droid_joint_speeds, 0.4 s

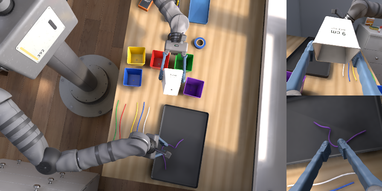R joints 64 24 -73 77 -151 77 10, 708 -90 91, 45 16 -88, 35 -93 1, 17. L joints 18 52 -28 99 -57 47 -95, 563 185 217, 44 -90 -8, -90 -44 0, 83. Camera 592 -81 1211, -9 13 -99, 83 56 0

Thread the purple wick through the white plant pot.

[0.28, -0.14, -0.52, -0.09, -0.09, 0.08, 1.02, 0.89, 0.00, 0.00, 0.00, 0.00, 0.00, 0.00, 0.00, 0.41]
